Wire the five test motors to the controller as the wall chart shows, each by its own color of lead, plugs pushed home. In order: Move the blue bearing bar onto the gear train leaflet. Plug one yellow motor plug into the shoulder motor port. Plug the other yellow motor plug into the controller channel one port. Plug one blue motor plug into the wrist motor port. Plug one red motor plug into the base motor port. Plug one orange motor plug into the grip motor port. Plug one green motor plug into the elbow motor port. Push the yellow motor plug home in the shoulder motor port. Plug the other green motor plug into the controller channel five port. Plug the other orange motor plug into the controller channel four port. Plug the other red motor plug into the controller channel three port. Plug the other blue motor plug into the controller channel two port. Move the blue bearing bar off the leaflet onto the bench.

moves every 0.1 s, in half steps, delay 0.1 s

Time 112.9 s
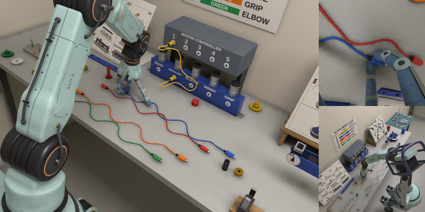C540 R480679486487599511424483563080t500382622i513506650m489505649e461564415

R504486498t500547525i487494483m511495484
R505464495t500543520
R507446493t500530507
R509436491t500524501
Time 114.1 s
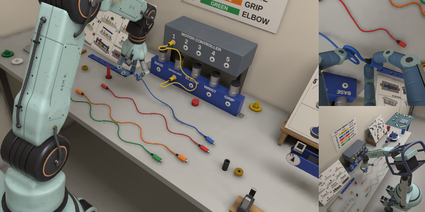C540 R484655483487599511424483562026t500462639i513503640m488501638e457558404

hold
Rt500503499
Rt500500503
Rt500498506m510501495
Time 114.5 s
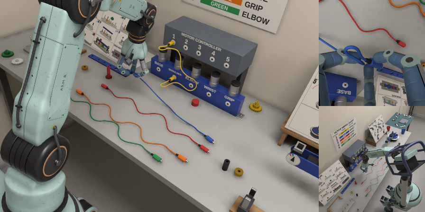C540 R484655483487599511424483562020t500472633i513504640m488500638e457558404

Rt500500504
hold
Rt500501501
hold
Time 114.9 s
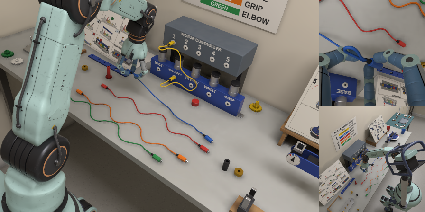C540 R484655483487599511424483562020t500471638i513504640m488500638e457558404

Rt500499501
hold
hold
hold
R517498492504510503500
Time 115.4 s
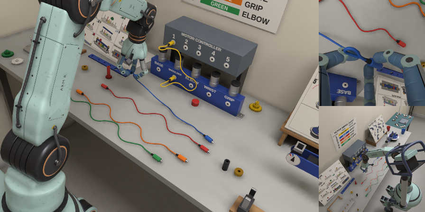C540 R484655483487599511424483562021t500470640i513504640m488500638e457558404

R536496481507520507500
R555494469511530511500
R568494463516540514500
R579492458520546514500
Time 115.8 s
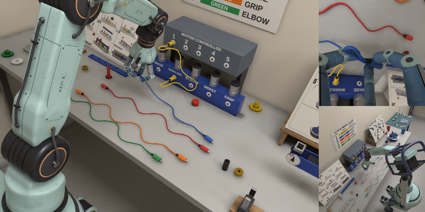C540 R493654479483597520438474574021t500470640i513504640m488500638e458557401

R581494454522546511500
R583494452519550508500
R582498450515552506500
R582502444510552503500
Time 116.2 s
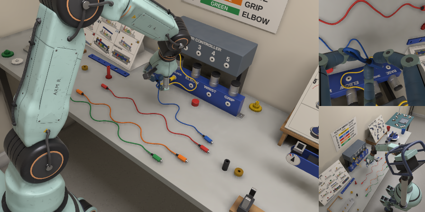C540 R512653469486591540470458586021t500470640i513504640m488500638e460555395

R585504439506554499500
R583506439502554498500
R582508444498554498500
R580510460498554498500
